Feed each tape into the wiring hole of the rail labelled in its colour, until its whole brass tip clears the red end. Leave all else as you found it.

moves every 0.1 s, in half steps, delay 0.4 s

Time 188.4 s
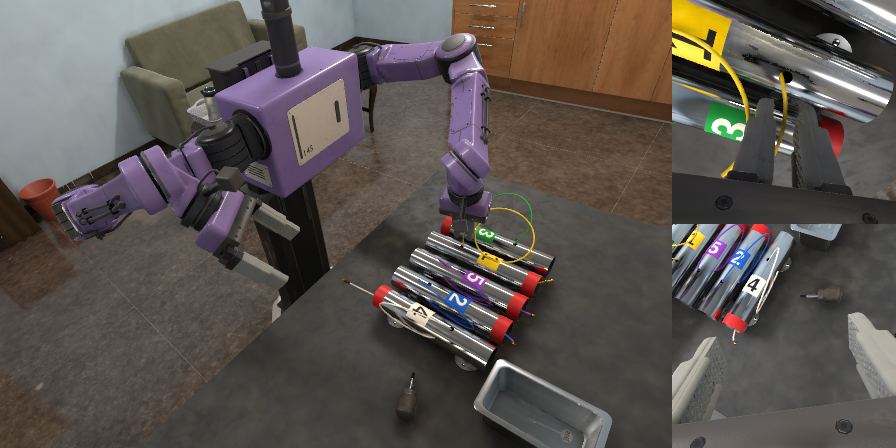C540 R467608359571571493490500400094e364606402 L551663420509598517413500549018e560591492

L527440503465554531500
L532454506462560536500
L530466507464558537540
L523478506472548534540
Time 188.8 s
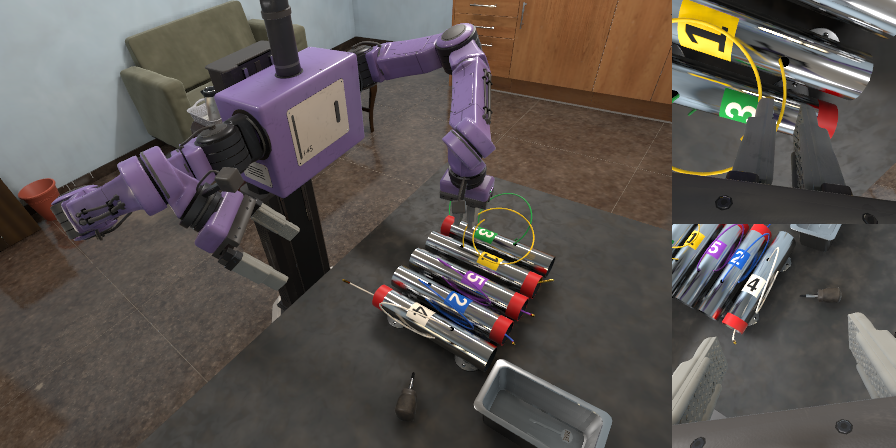C540 R467608359571570493490500400094e364606402 L551653419506599510418499557018e561587494

L517484505480536526540
L511492504489522516511
hold
hold
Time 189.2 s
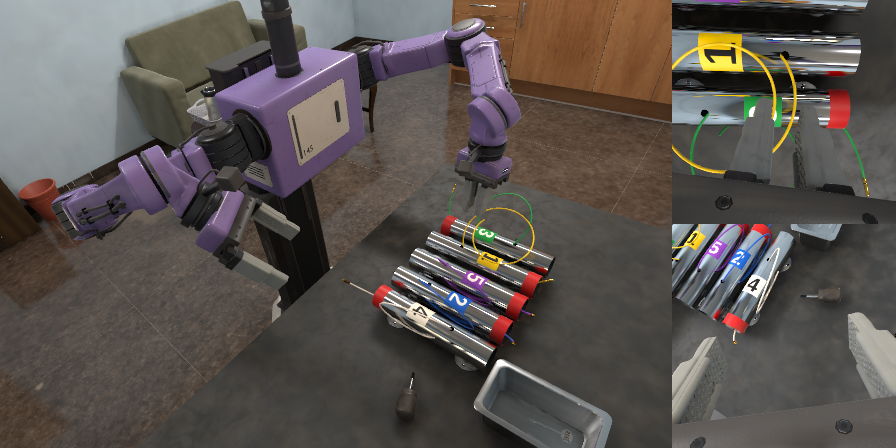C540 R467608359571570493490500400094e364606402 L556646420488599492439499579036e568588507

L500500500
hold
hold
hold
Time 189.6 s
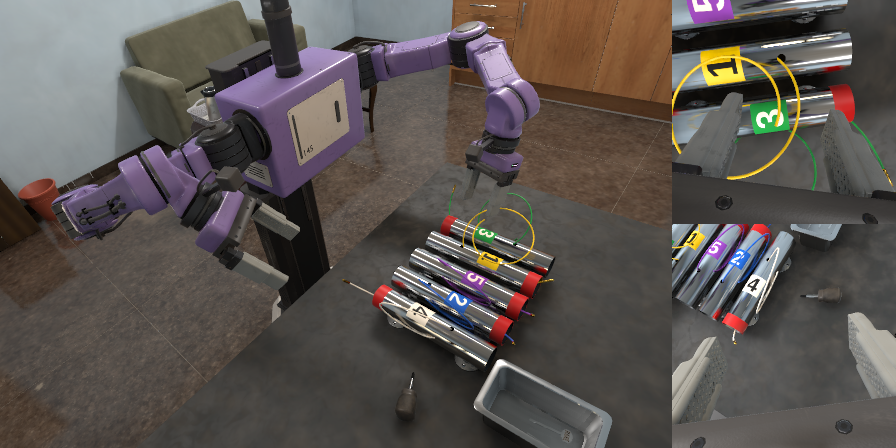C540 R467608359571570493490500400094e364606402 L558644420478597487450500586062e571591511

hold
L505500503500508500464
L509502506500520500500
L520502510500538498500
L531504515500556498500
L540506517499570496500
L546506520502578498500
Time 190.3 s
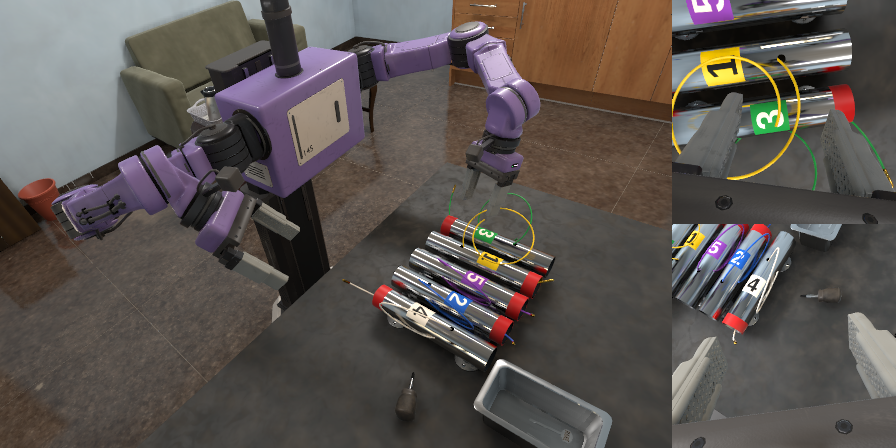C540 R467608359571571493490500400094e364606402 L558644420478597487450500587054e571591511

L549508521501582496500
L549508521502580498500
L540518519500572498500
L532528517500558498500
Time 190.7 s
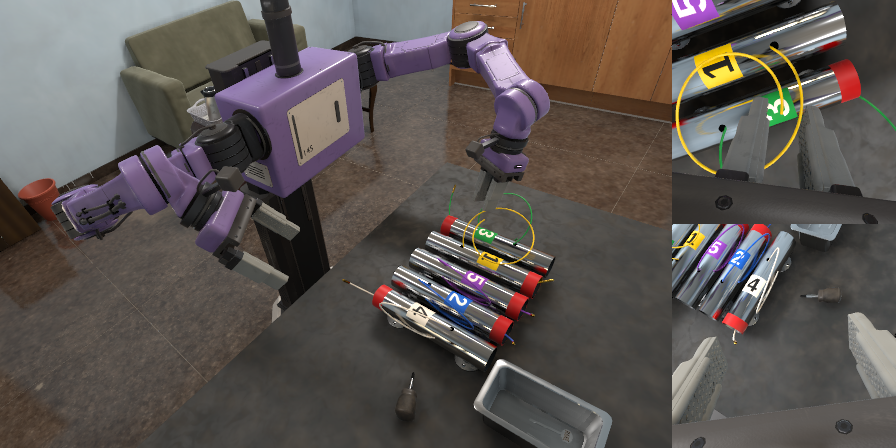C540 R467608359571571493490500400094e364606402 L561645422476597493473500596026e570590510

L518540511500540498500
L510548508
L501546504
L498536502500504500474
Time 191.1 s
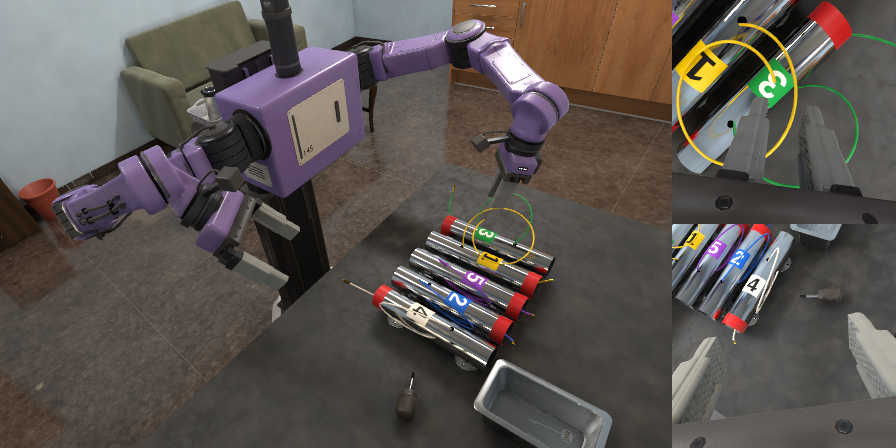C540 R467608359571571493490500400094e364606402 L569646425477597503515500599026e568589506

L498522500
hold
hold
L500502500500498498500
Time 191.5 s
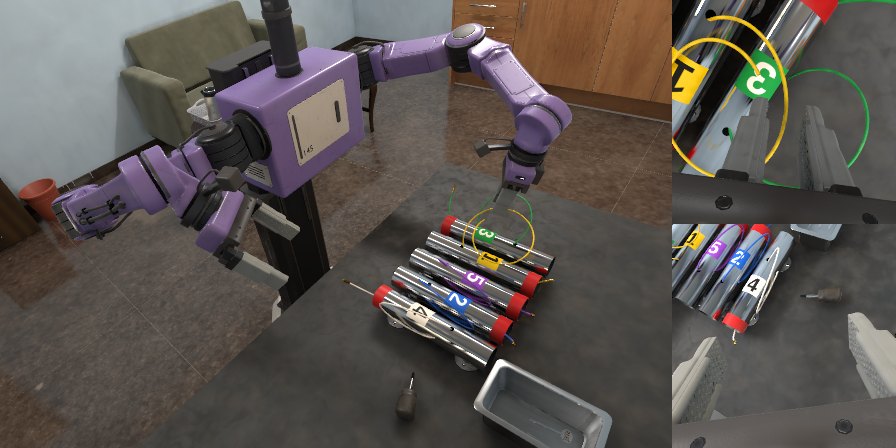C540 R467608359571571493490500400094e364606402 L571653427478597507532500595026e568591505

L496500501499494496500
L490500500498486490500
L480502500497472482500
L471504499495458474500
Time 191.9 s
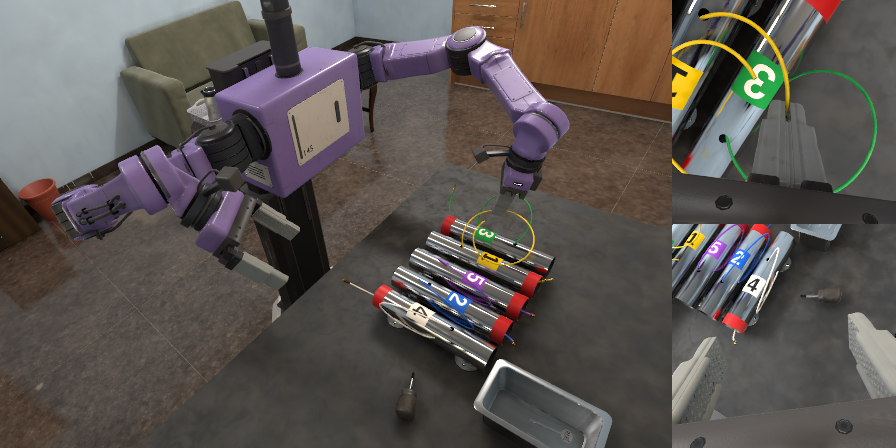C540 R467608359571571493490500400094e364606402 L571655427478597507532500595002e569592505

L463506497496446466500
L458506495497438462500e501490508
L458508492499434462500
L457512490501432463500
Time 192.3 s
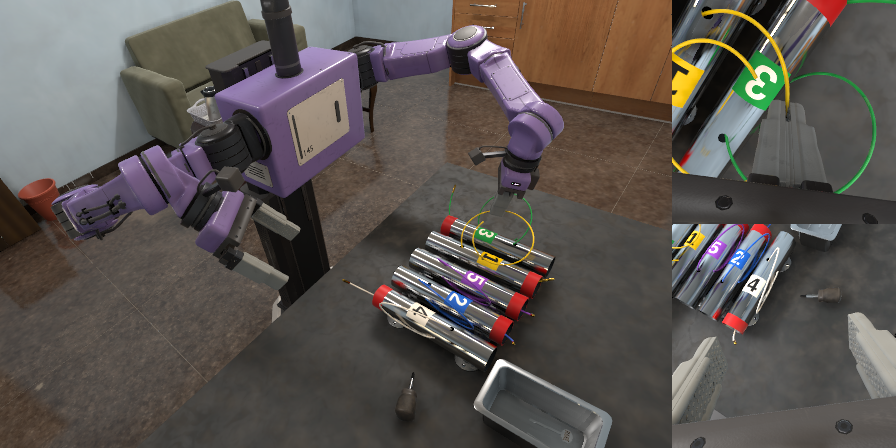C540 R467608359571571493490500400094e364606402 L570656427482598506527499596002e569592506

L461514487504432465500
L465516488506436468500
L472512489508448476500
L480510491505462483500
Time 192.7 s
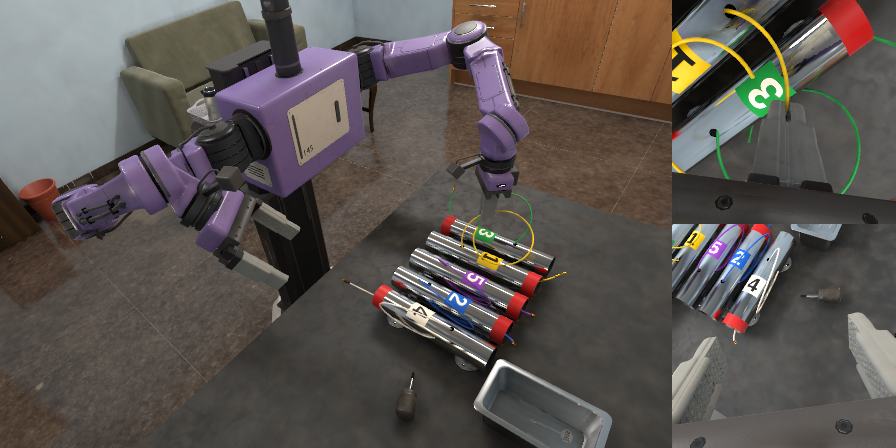C540 R467608359571571493490500400094e364606402 L564657426500600501496499600002e570590508

L489506496504478489500
L496504499501488494540
L498502500502496498540
L500500500500498500523
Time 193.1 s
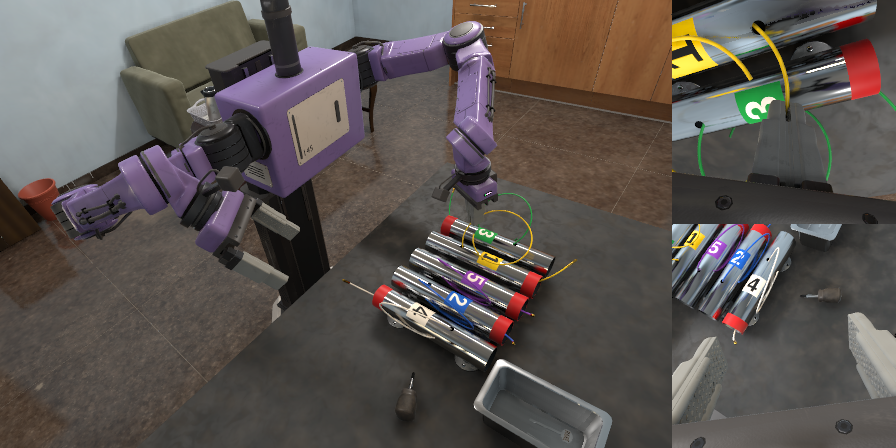C540 R467608359571571493490500400094e364606402 L558659424516599507463500593002e566588501

hold
L500498500
L500492500
L498482498
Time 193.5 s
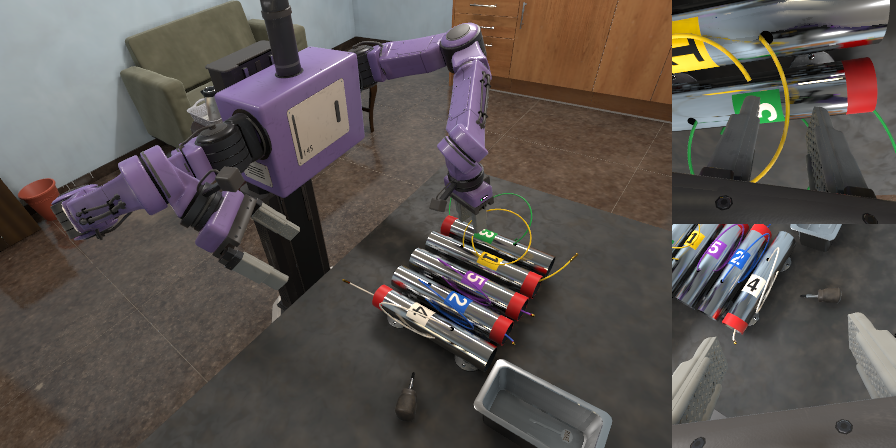C540 R467608359571571493490500400094e364606402 L557660424519598510454500589042e564588498

L499462496498500502500
L501444492497496505500
L516430485492488512500
L534428475486476521500
L558436463477464531500
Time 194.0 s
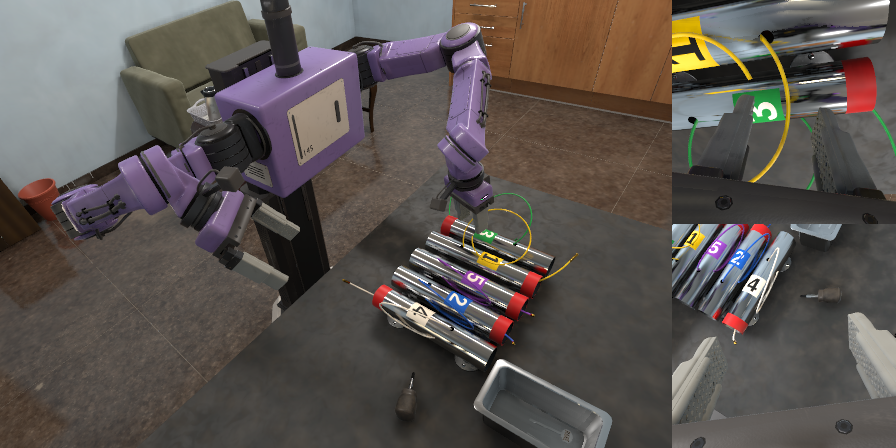C540 R467608359571571493490500400094e364606402 L557659424519598510454500589046e564587498

L576448449469454540500
L586462446465450543500
L587470445463450541468
L571480456469458532500
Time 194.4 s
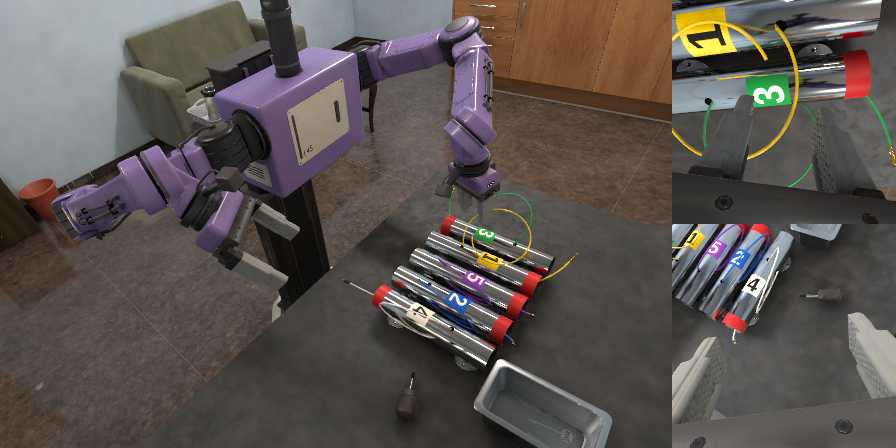C540 R467608359571570493490500400094e364606402 L558649422514599508449501586046e564584500

L555488467476468523500
L533494480484482513500
hold
hold
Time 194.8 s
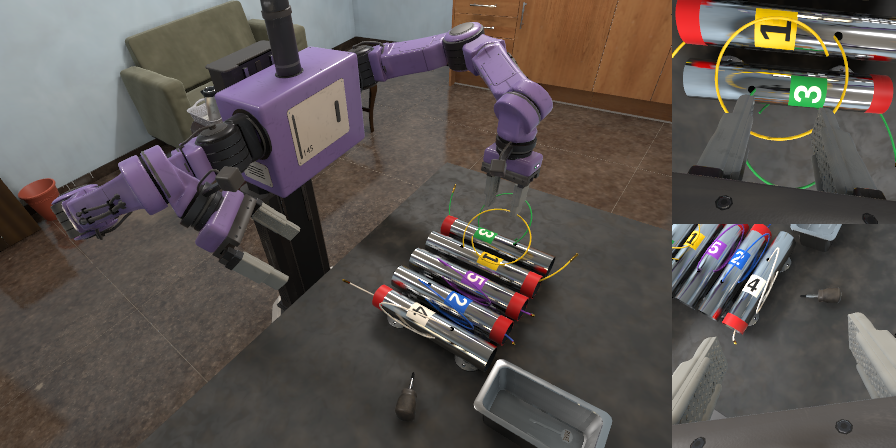C540 R467608359571571493490500400094e364606402 L568643415495600495432501573046e566589502

hold
hold
hold
hold
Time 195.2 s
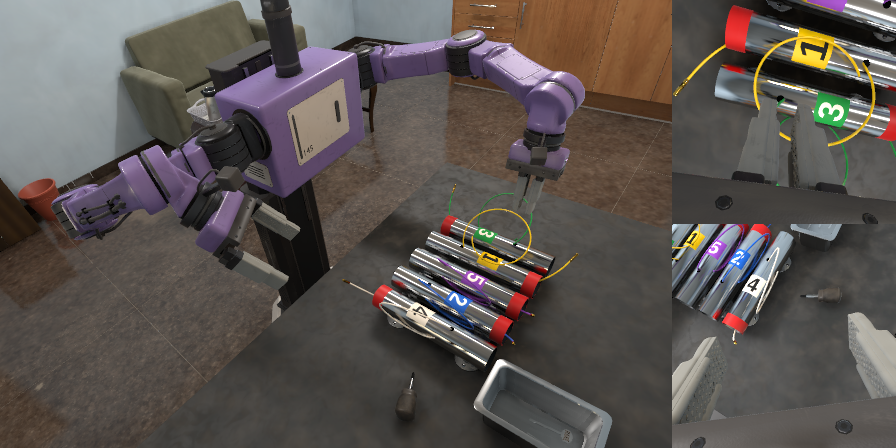C540 R467608359571571493490500400094e364606402 L577641410484597480421500561014e568593502

hold
L500488500
L498474502500500500540
L498452513500500500540
L497436527500500500540
L495426550500500500536
L491420573
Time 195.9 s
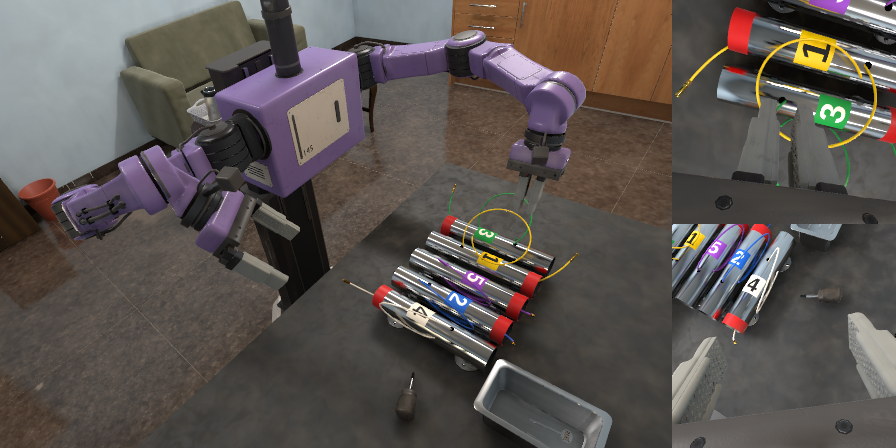C540 R467608359571571493490500400094e364606402 L577641409484597479420500560014e568593503

L488422592
L487424604
L487430606
L488436598
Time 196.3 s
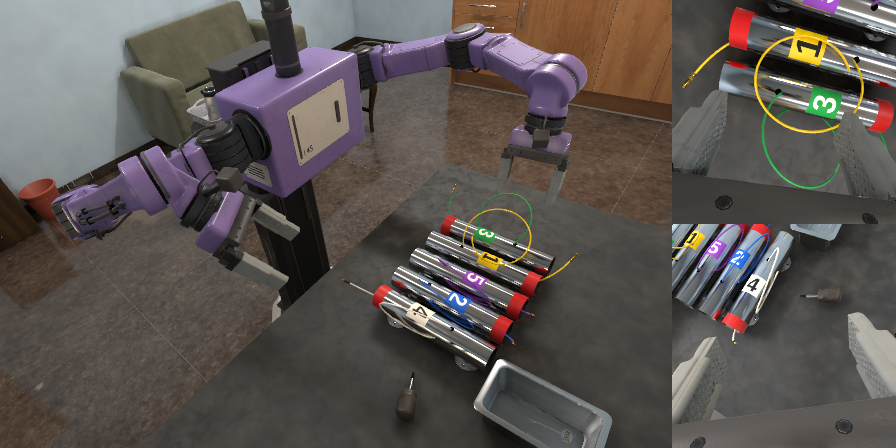C540 R467608359571571493490500400094e364606402 L577634411485597479420500560084e568589506

L488448579
L492462558
L494478536
hold
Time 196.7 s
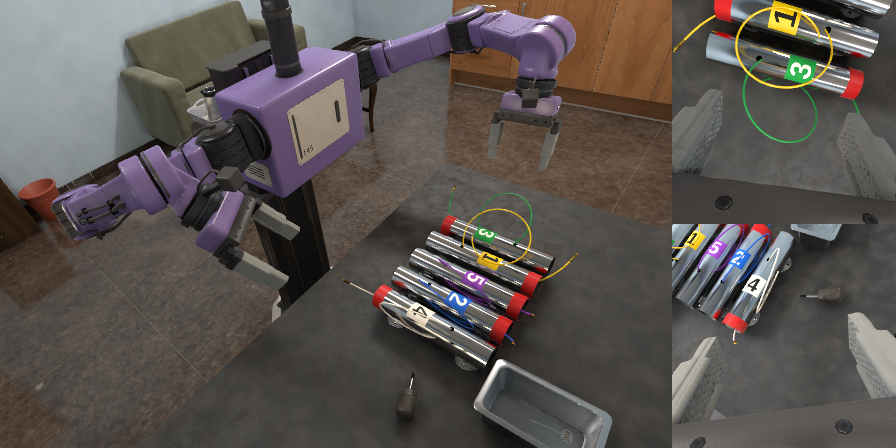C540 R467608359571570493490500400094e364606402 L575621427485597479420501560090e572583520

hold
hold
hold
hold
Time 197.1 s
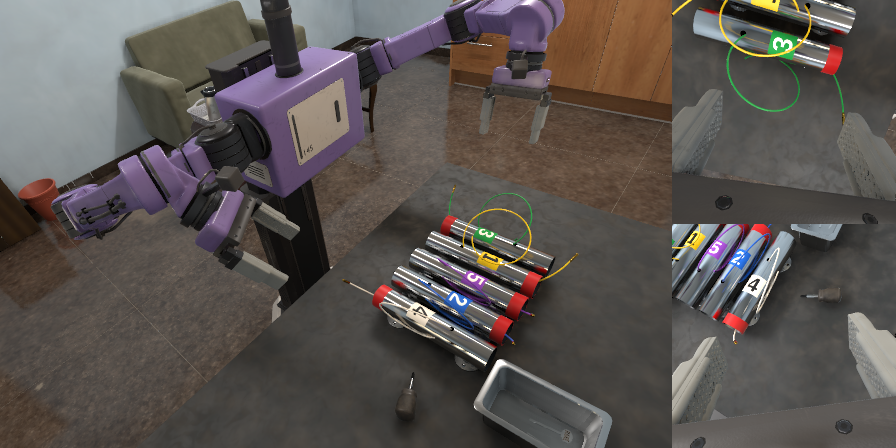C540 R467608359571570493490500400094e364606402 L574613437485597479420501560090e572581530

hold
hold
hold
hold
